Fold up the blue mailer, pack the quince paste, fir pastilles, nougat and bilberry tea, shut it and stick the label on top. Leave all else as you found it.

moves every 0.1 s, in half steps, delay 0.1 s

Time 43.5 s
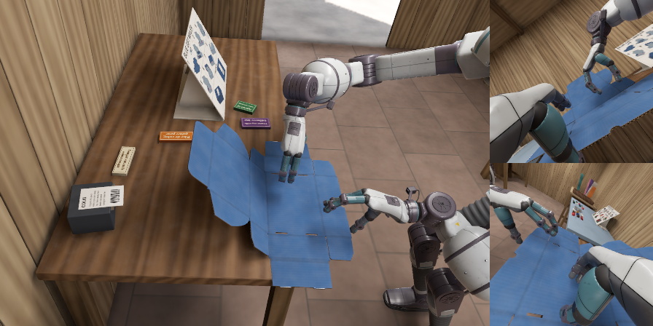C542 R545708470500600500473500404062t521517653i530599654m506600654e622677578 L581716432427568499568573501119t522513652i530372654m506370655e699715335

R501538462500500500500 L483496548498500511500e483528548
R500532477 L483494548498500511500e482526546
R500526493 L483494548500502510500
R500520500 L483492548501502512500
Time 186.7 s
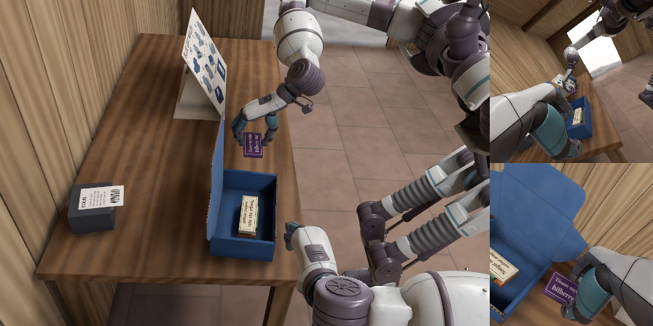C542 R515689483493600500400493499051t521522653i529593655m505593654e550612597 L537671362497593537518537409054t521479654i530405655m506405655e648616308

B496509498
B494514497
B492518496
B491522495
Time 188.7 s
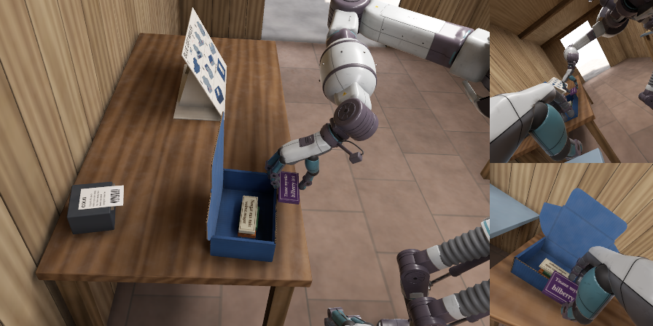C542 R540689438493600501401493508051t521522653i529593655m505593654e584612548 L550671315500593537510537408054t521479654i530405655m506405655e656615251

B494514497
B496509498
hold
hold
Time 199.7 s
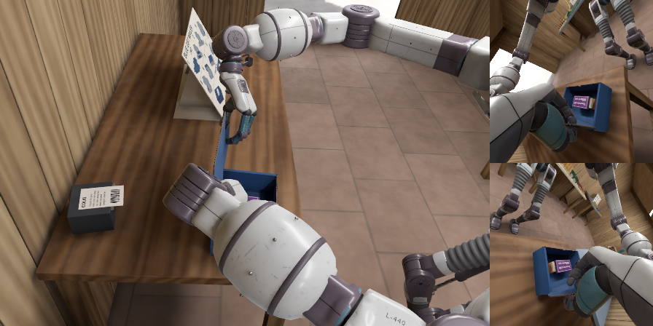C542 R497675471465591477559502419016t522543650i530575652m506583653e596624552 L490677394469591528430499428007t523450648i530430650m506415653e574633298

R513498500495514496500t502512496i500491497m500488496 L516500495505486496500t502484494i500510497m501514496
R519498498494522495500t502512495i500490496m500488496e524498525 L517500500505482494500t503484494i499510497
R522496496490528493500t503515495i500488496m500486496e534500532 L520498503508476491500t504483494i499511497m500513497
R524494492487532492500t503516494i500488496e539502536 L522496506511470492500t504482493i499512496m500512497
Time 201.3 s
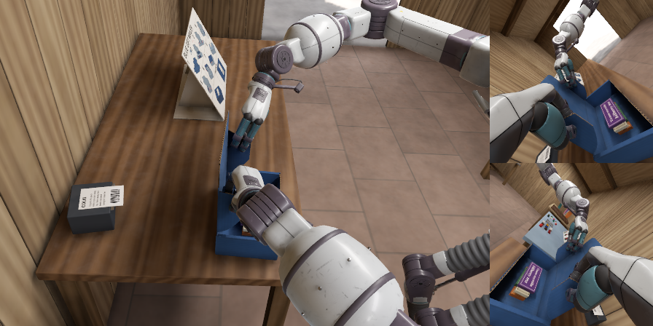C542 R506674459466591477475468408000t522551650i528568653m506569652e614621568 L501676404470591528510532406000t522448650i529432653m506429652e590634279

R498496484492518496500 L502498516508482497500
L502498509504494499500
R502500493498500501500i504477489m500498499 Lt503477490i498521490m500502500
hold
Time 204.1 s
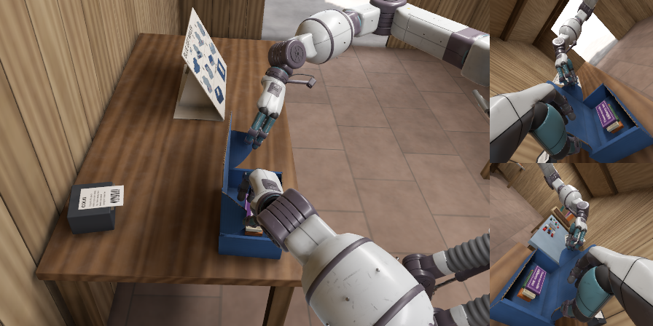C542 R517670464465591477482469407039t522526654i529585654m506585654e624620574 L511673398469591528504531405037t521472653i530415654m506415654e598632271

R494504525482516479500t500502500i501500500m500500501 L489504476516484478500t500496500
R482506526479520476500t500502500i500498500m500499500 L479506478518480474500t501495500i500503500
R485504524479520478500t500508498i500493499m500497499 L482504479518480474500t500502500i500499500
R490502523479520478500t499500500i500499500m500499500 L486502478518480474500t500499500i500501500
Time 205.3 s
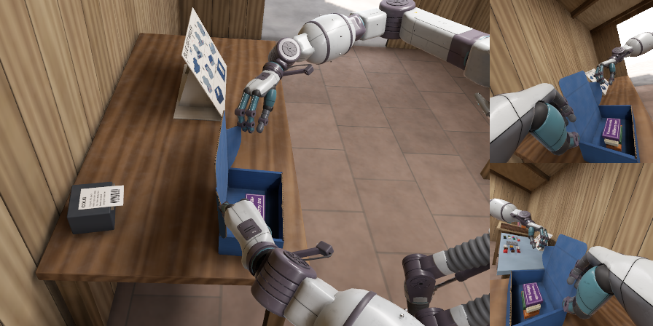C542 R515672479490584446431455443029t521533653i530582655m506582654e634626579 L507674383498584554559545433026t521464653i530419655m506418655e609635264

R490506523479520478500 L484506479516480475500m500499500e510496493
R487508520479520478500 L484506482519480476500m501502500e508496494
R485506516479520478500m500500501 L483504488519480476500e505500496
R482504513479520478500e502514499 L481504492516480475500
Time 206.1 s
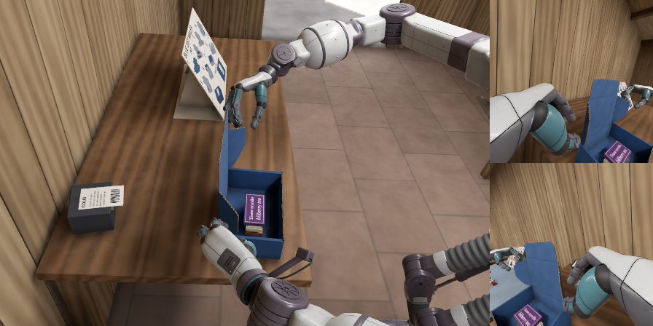C542 R508673485497565424406471480029t521533653i530582655m506582655e636631579 L499675379508565576589529466028t521466653i530418655m506418655e610635264

R474506495478518477500e487510492 L473504508518482474500
R472504493478518477500e490512493 L473504510518482474500
R472506493480518477500e486514491 L476506511518482474500
R474506495479518478500e487506492 L474504509518482474500
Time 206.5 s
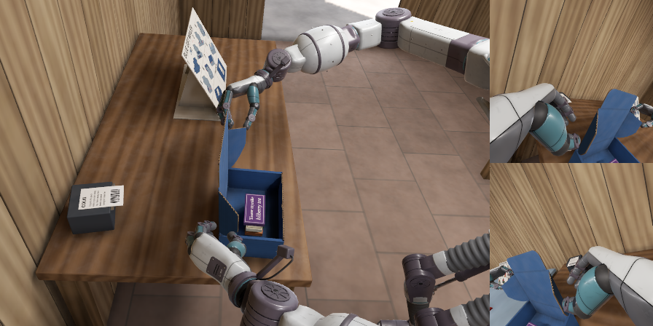C542 R502673484496551414401486496029t521533653i530582655m506582655e633634577 L494675381510552585597513481028t521466653i530418655m506418655e607635266

R476504495480516480500e485498494 L479506508516484478500
R486502498489510488500 L486500505509492488500
hold
hold
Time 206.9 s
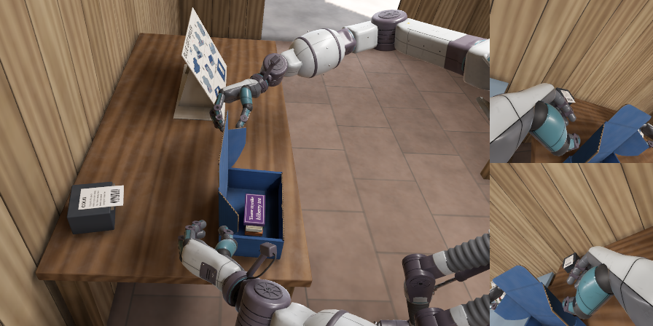C542 R497673483493540409400500507029t521533653i530582655m506582655e630635576 L489676383508541591600500492028t521466653i530418655m506418655e604635268

hold
R500500500
hold
R499498498
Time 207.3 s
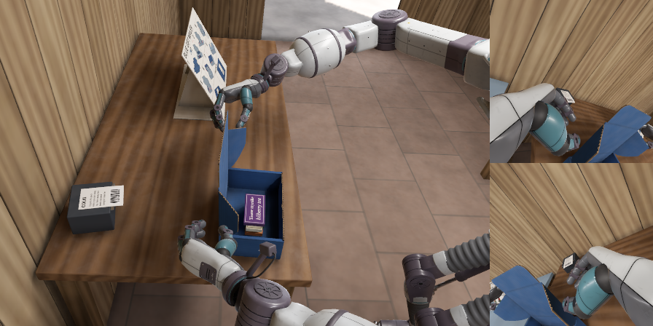C542 R498673483493540409400500508029t521533653i530582655m506582655e631635576 L489675383508541591600500492028t521466653i530418655m506418655e604635268

hold
hold
R509500486500498497500 L520500517499496498500
R515500474500496497500 L538502534499494496500
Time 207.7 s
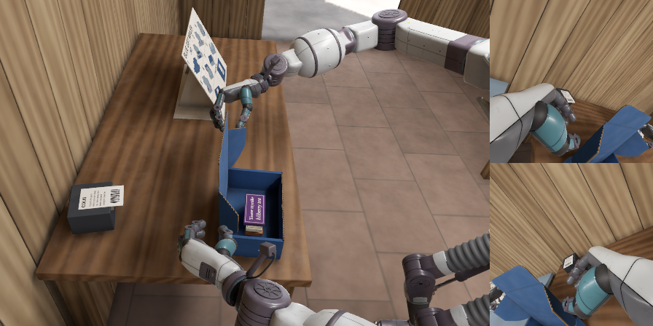C542 R498673482493540409400501508029t521533653i530582655m506582655e630635576 L489676383507541591600499492028t521466653i530418655m506418655e604635268

R512498469500496497500 L534500542
R503500468 L516500541
R498500464 L504500542
R496502465 L501502542
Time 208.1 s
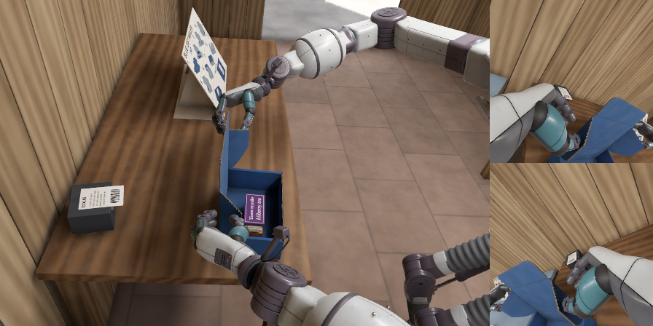C542 R500673475496541409400502505029t521533653i530582655m506582655e628633575 L495675392506541591600498495028t521466653i530418655m506418655e603629267

R498500467 L503500540
R499498466m500499500 L503500538
R499500466t500502500i500499500 L502500523
R496500465i500498500m500498500
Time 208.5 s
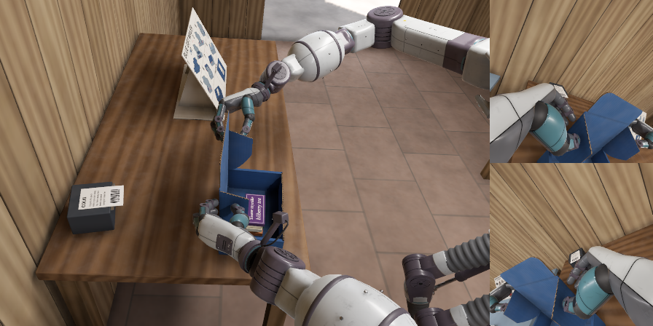C542 R499673468496541409400502505028t521533653i530582655m506582655e625632573 L496675400506541591600498494028t521466653i530418655m506418655e598626271

R495500466t501503499m500498499
R496500468t501509498i500494499m500496499
R495500474t502517496i500489497m500494498e480486490
R494502479t502512497i500492497m500495498e483488490 L500500503
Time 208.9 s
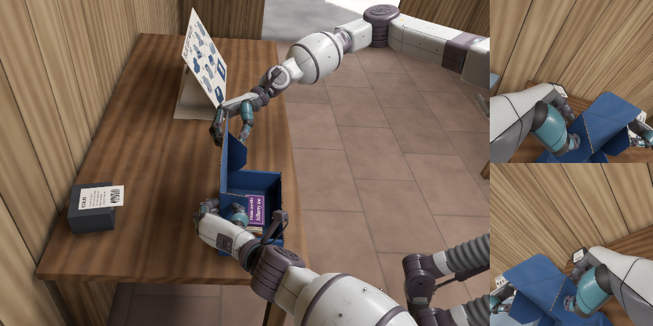C542 R498673461496541409400502505021t521538652i530579654m506579654e621630571 L496676400506541591600498494028t521466653i530418655m506418655e597625271

R494500482t502510498i500493498m500495499e487490492
R494500482t501508498i500494498m500496499e487492492
R494500482t501508498i500494499m500496499e487494492
R494500485t501510497i500493498m500495498e486498491 Lt502500501
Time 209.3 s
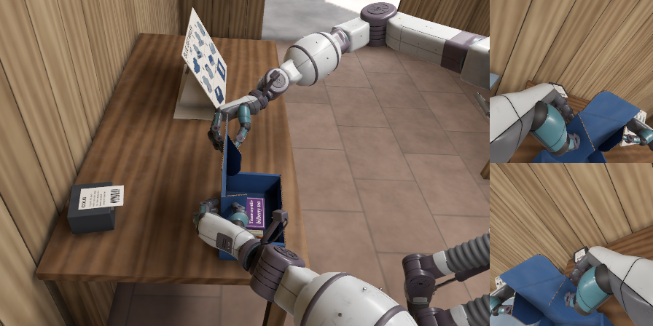C542 R497673458496541409400502505011t521544651i530574653m506575653e617628569 L496676400506541591600498494028t521466653i530418655m506418655e597625272

R493500488t502511497i500493499e491496494
R496500491t502511497i500493498m501495499e491496494
R494500492t502510497i500493498m501496499e491496494 Lt502500500
R494500492t502510497i499492498m500495500e490498493 L501500504i500501500m500501500
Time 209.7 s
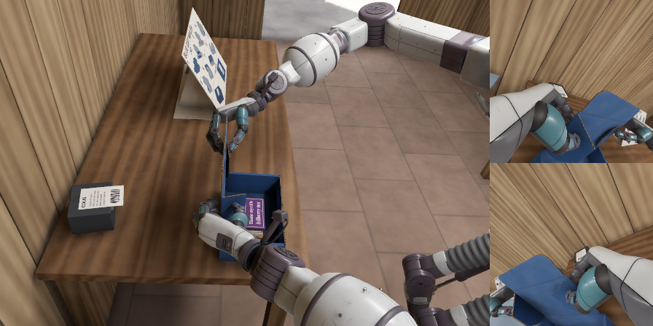C542 R496673456496541409400502505002t521549650i530570652m506572652e615628568 L496676400506541591600498494028t521466654i530418655m506418655e597625272

Rt502511497i499492498m500495499e495498496 L499500516
Rt502513496i500491497m500495499 L500500530t502499500m500502500
R502500496t502515495i500490497m500494498 L500500537
Rt502516494i500489496m500493497 L499500536t501498500i500502500m500502500
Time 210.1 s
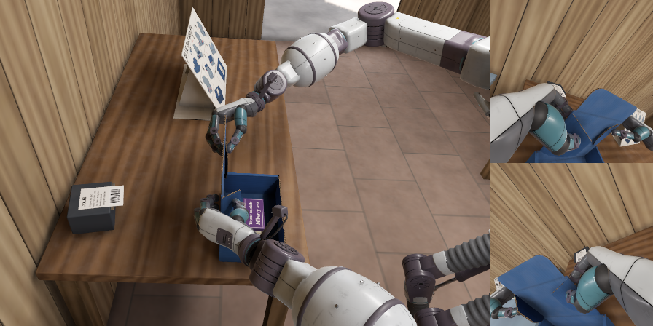C542 R495673455496541409400502506001t521549651i530570653m506571653e614628567 L496676404506541591600498494027t522467654i530419655m506419655e595624273

Rt502517494i499488496m501492497 L497500530t500495499i500503499m500502499
Rt503518493i499487495m501492497 L496502525t500492498i500504499m500502499
R500500497t503519493 L495500524t500492498i500504499m500503499
Rt503521492i500486495m500491497 L496502521t501493498i500503499
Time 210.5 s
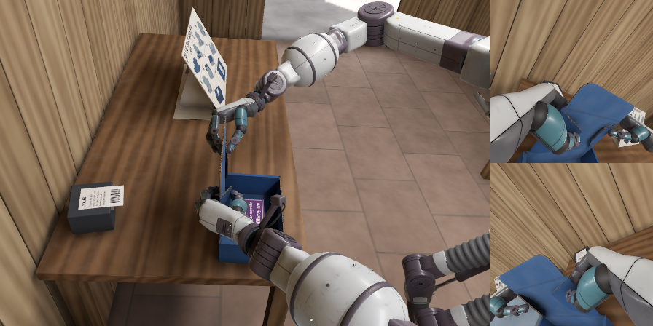C542 R495673455496541409400502506000t521549651i529569653m506570653e614627567 L495676411506541591600498494020t521462653i530422654m506421654e590620277

Rt503522491i500485494 L494500519t501494499i500503500
L495500516t501495499i500503500m500501500
Rt503524490i500483493m501490495 L494500512t501495499i500503499m500501499
L493500510t500494499i500504499m500503500
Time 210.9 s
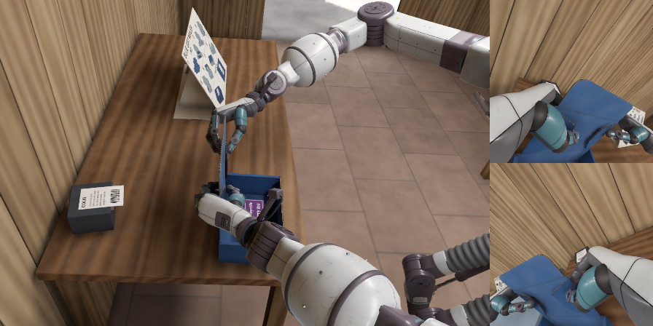C542 R495673455496541409400502506000t521549651i529569653m506570654e614627567 L494676415506541591600498494012t522457652i530426654m506424654e587618281

L493500510t500493498m500503499
Rt502518493i500487495m500493497 L494500509t500493498i500503499
Ri499488495 Lt501492498i500504499m500503499
L498500501i500505499
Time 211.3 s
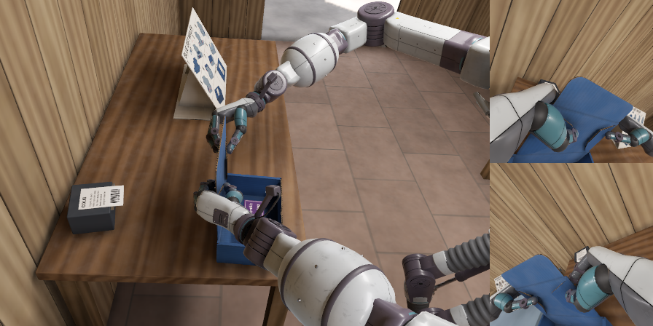C542 R495673455496541409400502506000t521549651i530569653m506569653e614627567 L493676417506541591600498494006t522454651i530429653m506426653e585617283

Lt501492498i500505499
Lt501491497i500507498m500502500
Lt500493498i500505499
Lt500498500i500502500m500501500
L500500500500500500500t500501500i500499500m500499500
hold
Lt500501500i500499500m500498500
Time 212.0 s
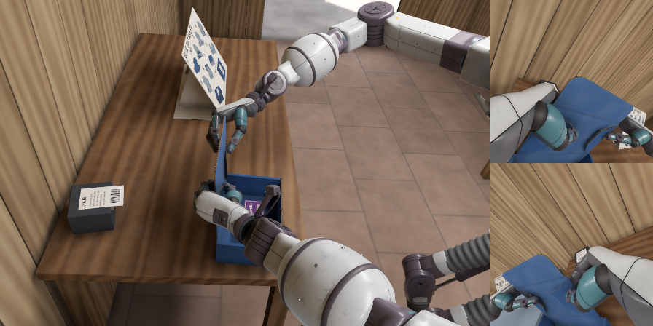C542 R495673455496541409400502505000t521549651i529569653m506569654e614627567 L493676417506541591600498495005t522454652i530429654m506428653e585617283

Lt500501500i500499500m500498500
Li500499500
hold
L500500497t500499499
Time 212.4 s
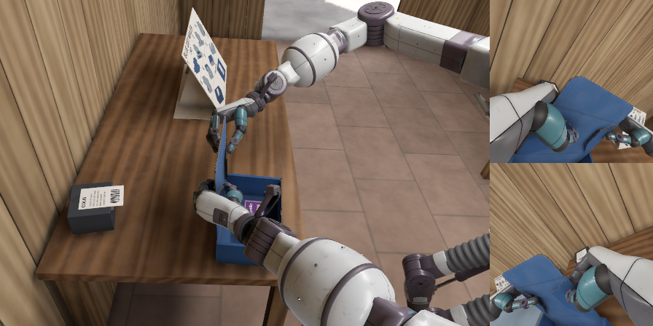C542 R495673455496541409400502505000t521549651i529569653m506569654e614627567 L493676417506541591600498495009t522456652i530427653m506426653e585617283

L502500489t500498499
Rt501518493 L500498477t500497499i500501500m500501500
L500498470500502497500t500496499
L500498470t499504502i500497501m500499502
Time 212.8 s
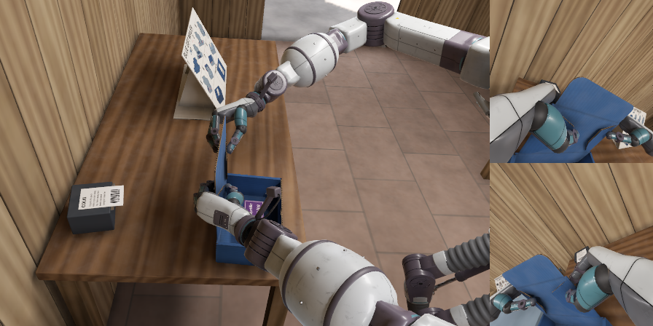C542 R495673455496541409400502505000t521549652i529569653m506569654e614627567 L493675415506541591600498495010t522457652i530426654m506426653e586618281

L499500478t499500501i500501500m500499501
L498498491t501490497i499508497m500503498
L496500498t503475491i499516494m500507496
L493500498t503471488i499519492m500509496
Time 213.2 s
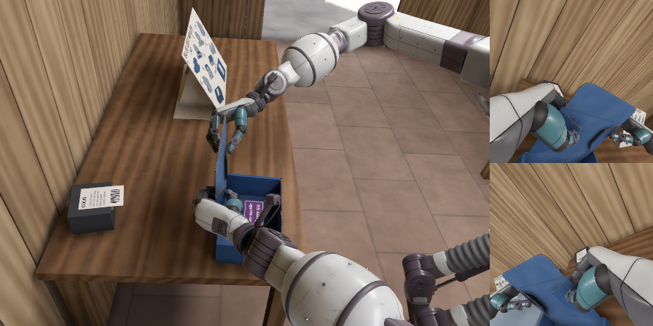C542 R495673454496541409400502505000t521549652i529569653m506569654e614627567 L493675410507541591600497494011t522457652i530426654m506425654e589621278

L494500495i500518493m500508497
Rt501521491i500485494m501492496 L494500495t503474489i500519492m500509497
Rt502524490i500483493m501491496 L494500495
Ri500484493 L491500494t503473489
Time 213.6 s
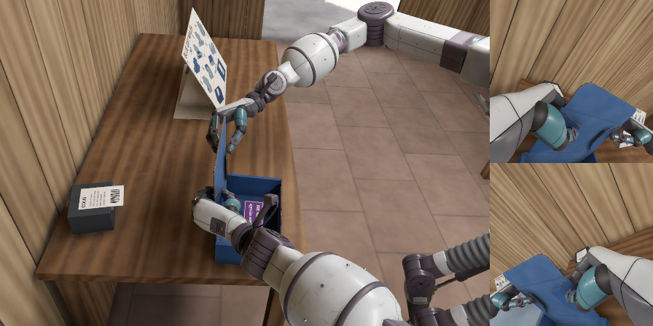C542 R495673454496541409400502505000t521549651i529569653m506569654e614627567 L492675410507541591600497493005t522453651i530429653m506428653e589622278

R502500503t500518493i501488495m500493497 Li499519492
Rt500512496i501492497m500496498
R504500505t500504499i500497499m500499499
R504500505t500500499i499500500m501500500
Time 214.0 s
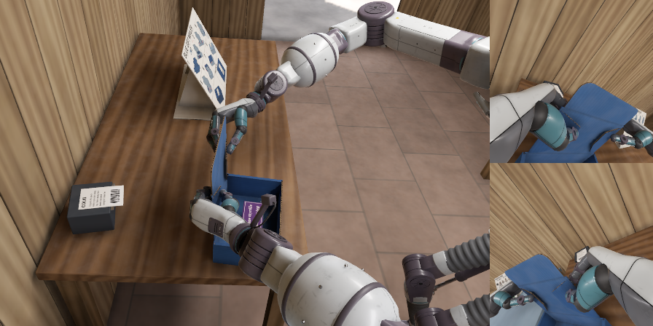C542 R495673454496541409400502505000t521549652i530569654m506569654e614627567 L491675410507541591600497493004t522453652i530429653m505428653e589623279

R502500506t500500499i499500500
R503500508m500499500
R505500514499502498500m500499499
R506500521t500501500i500500499m500501499
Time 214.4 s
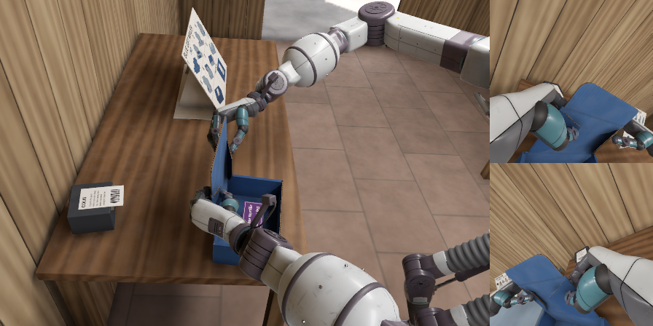C542 R496673455496541409400502505006t521545652i529572654m507571655e615627568 L491675410507541591600497493004t522453651i530429653m505428653e589623279

R506500528t500496500i500504499m500506499
R508500534t500497500i500502499m499503499
R509498546t500494501i500506500m499505500
R508496557503500500500i501504501
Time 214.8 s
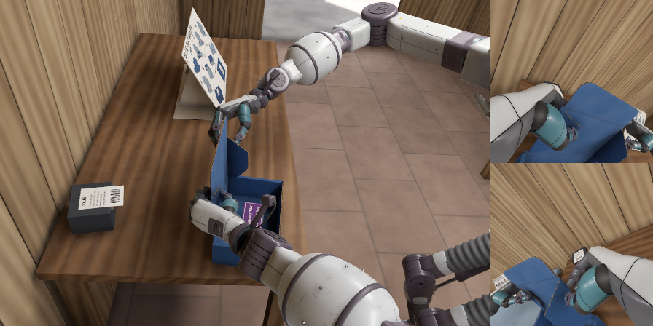C542 R497673461495540409400503506012t521543652i529575653m506575654e619629570 L491675409507541591600497493004t522453651i530429653m505428653e589623278

R498480544512498499500t500493501i501507501m500506501
R485462524522498499500t500491501i501508501m500508501e491428502 Lt502474489m501509496
R477448512529498498500t500488500i500510500m500510500e480416493
R475446514535498496500t500490500i500509500m500509500e475410486
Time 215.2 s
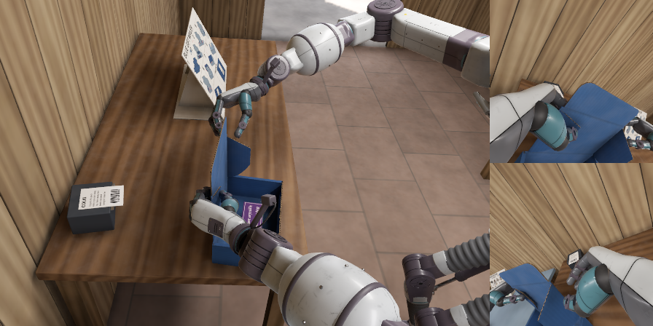C542 R497669470496547412400503506026t521536653i530582654m506581654e622623573 L491675409507541591600497494004t522453651i530429653m505428653e589623278

R473442518539500498500i500505500
R472444513539500498500
R472448503540498497500
R471460492540498497500
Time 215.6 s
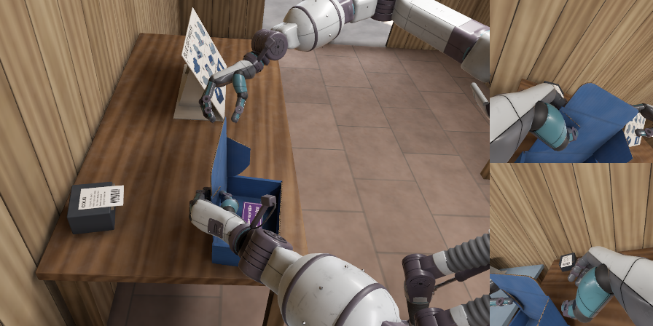C542 R491658473497568427400503506044t521526653i530590655m506590654e617604569 L491675409507541591600497494004t522453651i530429653m506428653e589623278

R471466484540498497500
R472472479540498497500e458426447
R472476473539498498500e453426438
R473478468539498498500
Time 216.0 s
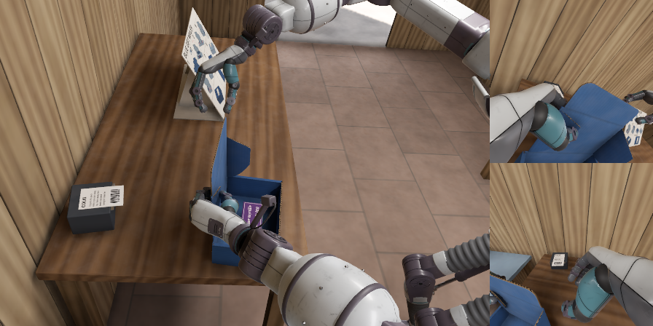C542 R485651472500586450400504506044t521526653i530590655m506590654e608589559 L491675409507541591600497494004t522453651i530429653m506428653e589623278

R475482464539500498500
R473484458539500498500
R473488450540498497500
R475490436540498497500
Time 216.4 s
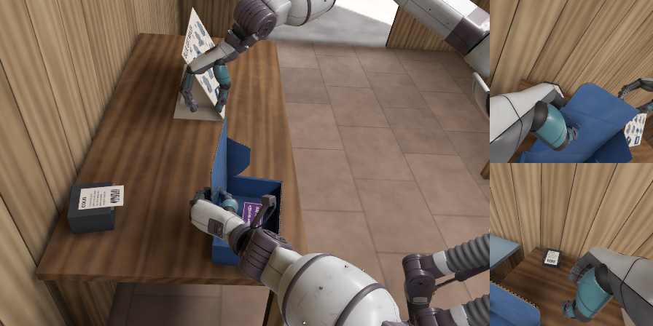C542 R480647466501597475400503507044t521526653i530590655m506590654e598576545 L491675409507541591600497494004t522453651i530429653m506428653e589623278

R478494421533498498500e442476403
R486498405522498499500e448494414
R493506398510498500500e456498421
R498510397e464496425
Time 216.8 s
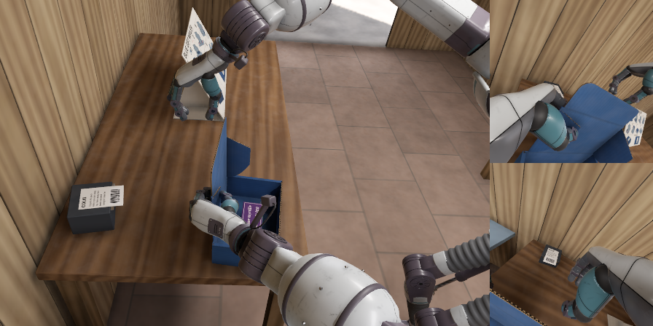C542 R475646451503600498400504507044t521526653i530590655m506590654e587570525 L491675409507541591600497494004t522453651i530429653m506428653e589623278

R499506398e469494428
R502506399
R501506414
R500506453
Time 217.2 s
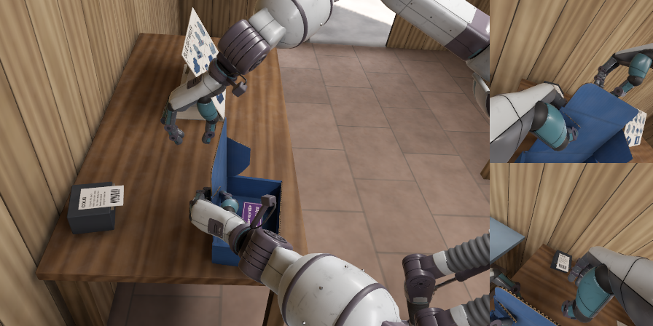C542 R475647429503600500400504506044t521526653i530590655m506590654e579569509 L491675409507541591600497494004t522453651i530429653m506428653e589623278

R499502488500500500500
hold
hold
hold
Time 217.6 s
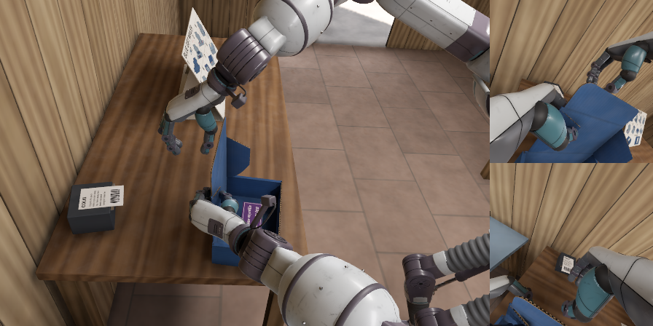C542 R475648423503600500400504506044t521526653i530590655m506590654e577570505 L491675409507541591600497494004t522453651i530429653m506428653e589623278

R515500494500504500500
R530498487500506500500e509480498
R538496487500506500500e510476497
R537496490t501499500
